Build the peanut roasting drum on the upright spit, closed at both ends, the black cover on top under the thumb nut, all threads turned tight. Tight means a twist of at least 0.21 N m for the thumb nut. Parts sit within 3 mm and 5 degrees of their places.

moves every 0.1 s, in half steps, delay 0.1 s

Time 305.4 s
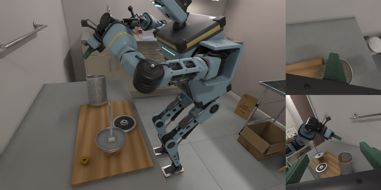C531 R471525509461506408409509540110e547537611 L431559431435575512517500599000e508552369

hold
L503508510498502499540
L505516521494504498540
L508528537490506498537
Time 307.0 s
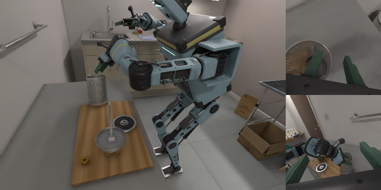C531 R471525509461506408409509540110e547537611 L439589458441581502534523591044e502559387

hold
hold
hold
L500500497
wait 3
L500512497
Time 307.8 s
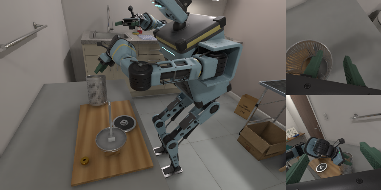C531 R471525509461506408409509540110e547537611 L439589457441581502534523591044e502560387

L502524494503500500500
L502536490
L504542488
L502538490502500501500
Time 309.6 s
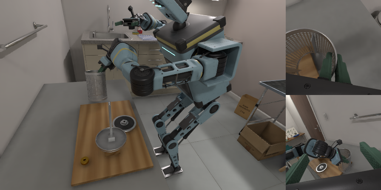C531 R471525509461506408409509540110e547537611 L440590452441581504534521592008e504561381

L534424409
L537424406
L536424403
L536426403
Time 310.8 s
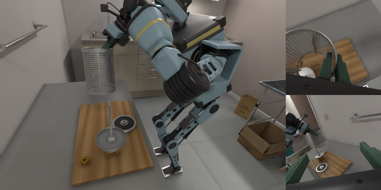C531 R471525509461506408409509540110e547537611 L462544395440580504530518593008e535542339

L538462390519472511500
L536488393522466511500
L526536421517474507500
L515576454509484504500
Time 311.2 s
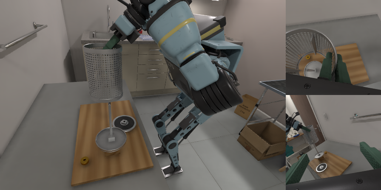C531 R471525509461506408409509540110e547537611 L471534370434575503510505599008e552544330

L505600482503492502500
L502604494
L501602498
L500594500e541520494
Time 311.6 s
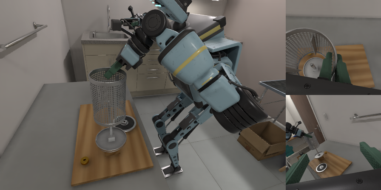C531 R471525509461506408409509540110e547536611 L473554363432573501502500600008e566553326

L500576500
L500558500
L502544501
L502534501
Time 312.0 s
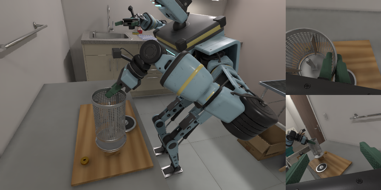C531 R471525509461506408409509540110e547536611 L473571363432573502502500600008e573557325

L501518498
hold
L500498500
hold
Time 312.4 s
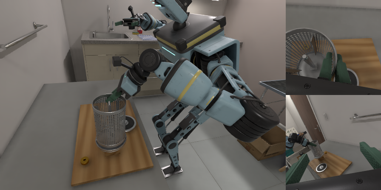C531 R471525509461506408409509540110e547536611 L473576363432573502502500600008e575558325

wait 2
L500502500497500500500
L500506503
L500510503
L500510503498500499500
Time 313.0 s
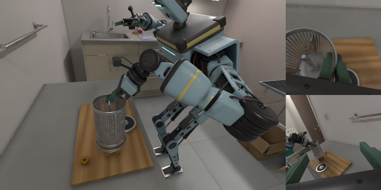C531 R471525509461506408409509540110e547536611 L473576364432573501502501600008e574558325

L500510500
L500510500
L501510498
L501510498
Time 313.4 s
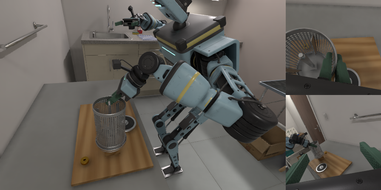C531 R471525509461506408409509540110e547536611 L473579364432574501502501600008e574559326

L500510500
L500506500
L500498500
hold
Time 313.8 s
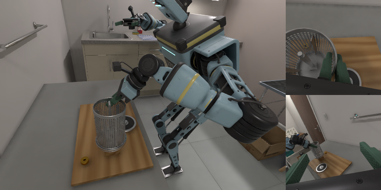C531 R471525509461506408409509540110e547536611 L473580364432574501502501600008e575559326

hold
hold
hold
hold
L500500500500500500518
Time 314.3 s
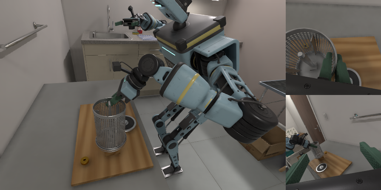C531 R471525509461506408409509540110e547536611 L473580364432574501502501600008e575559326

hold
hold
hold
hold
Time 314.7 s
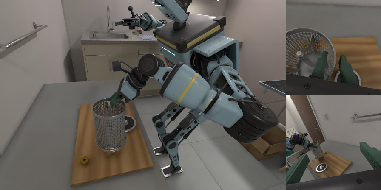C531 R471525509461506408409509540110e547536611 L473580364432574501502501600026e575559326

hold
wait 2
L502500501
hold
hold
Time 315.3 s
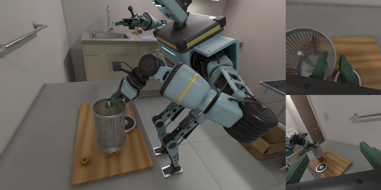C531 R471525509461506408409509540110e547536611 L473580364432574501502501600026e575559326

L500498500
L502486501
L504466501
L506442502
L508428513500502500534
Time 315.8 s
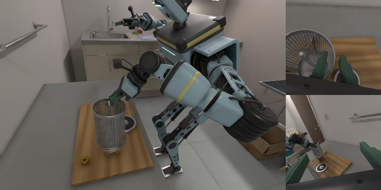C531 R471525509461506408409509540110e547536611 L474577364432574501502501600026e574558326

L508446552500506497500
L508482593499512494500
L509536599500514493500
L514582581500516493500e475528512
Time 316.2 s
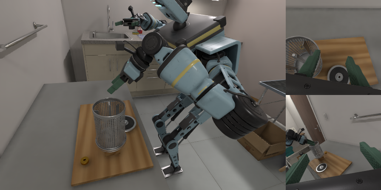C531 R471525509461506408409509540110e547536611 L475567375434575504507501600060e565557327

L518614554500514493500e507536505
L520624534499514494500e526542501
L520628517499512494500e536540501
L519624508499510494500e536536501
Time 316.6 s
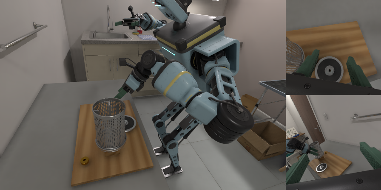C531 R471525509461506408409509540110e547536611 L479588388439578510518501598060e564565328

L517610504501510496500
L515592503501508496500
L510566502500506497500
L506544502
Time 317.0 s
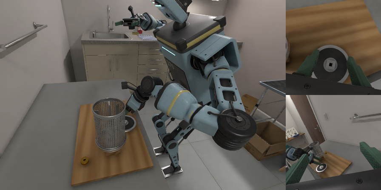C531 R471525509461506408409509540110e547536611 L483612389442580514525500597060e571572329

L503522502
hold
L500500500
hold
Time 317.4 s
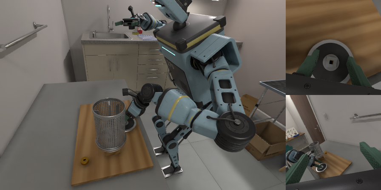C531 R471525509461506408409509540110e547536611 L483618389443581515526500597060e572574329

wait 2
L500508500
L501518498501500498500
L501524498501498498500
L500522500500498500460
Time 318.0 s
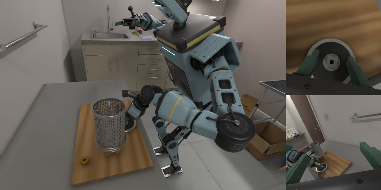C531 R471525509461506408409509540110e547536611 L484620389443581515526500597060e572574329

L500512500500500500460
L500504500500500500461
hold
hold
